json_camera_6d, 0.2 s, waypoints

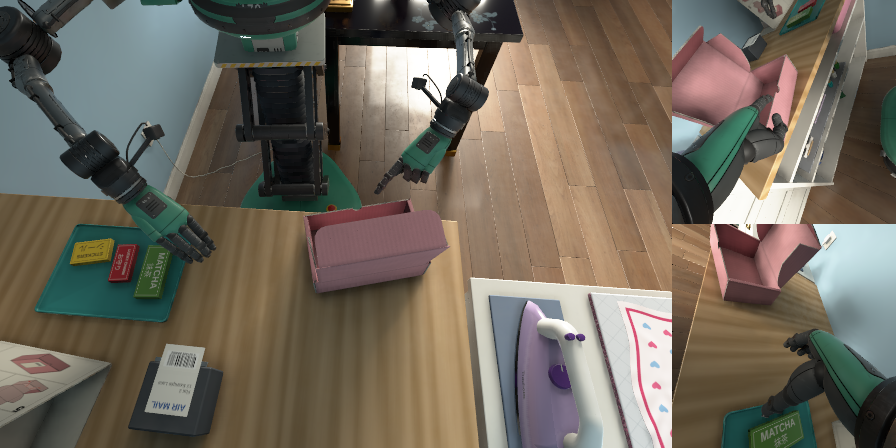R -300 21 706, 2 48 88, 82 49 -28, 96, tips 15 -10 124, 21 103 125, 4 104 126, -12 103 122, -27 99 105. L 172 -112 823, 0 48 88, 73 -60 33, 0, tips 32 -83 88, 27 -144 97, 5 -40 64, -10 -37 59, -21 -38 54. Base. Camera 1551, -2 -47 -88
{"right": {"position": [-0.300, 0.021, 0.706], "rotation": [0.569, -0.728, 0.383, 0.822, 0.494, -0.283], "gripper": 0.096, "thumb": [0.015, -0.010, 0.124], "index": [0.021, 0.103, 0.125], "middle": [0.004, 0.104, 0.126], "ring": [-0.012, 0.103, 0.122], "little": [-0.027, 0.099, 0.105]}, "left": {"position": [0.172, -0.112, 0.823], "rotation": [-0.686, -0.638, 0.350, 0.728, -0.599, 0.334], "gripper": 0.000, "thumb": [0.032, -0.083, 0.088], "index": [0.027, -0.144, 0.097], "middle": [0.005, -0.040, 0.064], "ring": [-0.010, -0.037, 0.059], "little": [-0.021, -0.038, 0.054]}, "base": [0.000, 0.000, 0.000]}

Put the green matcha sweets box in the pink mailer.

{"right": {"position": [-0.300, 0.021, 0.706], "rotation": [0.569, -0.728, 0.383, 0.822, 0.494, -0.283], "gripper": 0.096, "thumb": [0.015, -0.012, 0.123], "index": [0.021, 0.106, 0.124], "middle": [0.004, 0.105, 0.125], "ring": [-0.013, 0.107, 0.121], "little": [-0.028, 0.104, 0.102]}, "left": {"position": [0.172, -0.112, 0.822], "rotation": [-0.686, -0.638, 0.350, 0.728, -0.599, 0.334], "gripper": 0.000, "thumb": [0.032, -0.083, 0.088], "index": [0.027, -0.144, 0.097], "middle": [0.006, -0.040, 0.064], "ring": [-0.011, -0.036, 0.059], "little": [-0.021, -0.038, 0.054]}, "base": [0.000, 0.000, 0.000]}
